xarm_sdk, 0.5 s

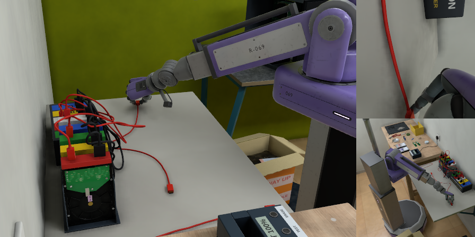R 249 -618 22, -38 -62 -69, 87 -49 -5, 0, tips 15 37 121, 16 62 122, 7 32 76, -8 29 68, -16 30 59. Base. Camera 914 566 604, -52 -74 -43, -82 57 2
arm.set_servo_cartesian([248.7, -617.5, 22.1, -176.2, 46.5, 63.7])
arm.set_gripper_position(0)
arm.move_thumb(15.2, 37.2, 120.7)
arm.move_index(15.7, 62.0, 122.2)
arm.move_middle(7.1, 32.0, 76.0)
arm.move_ring(-8.0, 28.5, 68.0)
arm.move_little(-16.2, 30.4, 58.5)
base.move(0.0, 0.0, 0.0)

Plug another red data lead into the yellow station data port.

arm.set_servo_cartesian([249.0, -617.2, 48.6, -176.1, 46.5, 63.8])
arm.move_thumb(16.2, 43.2, 119.7)
arm.move_index(16.8, 57.1, 121.2)
arm.move_middle(6.9, 32.8, 72.8)
arm.move_ring(-7.8, 29.3, 65.4)
arm.move_little(-16.4, 30.5, 59.7)
base.move(-0.2, 0.2, 0.0)
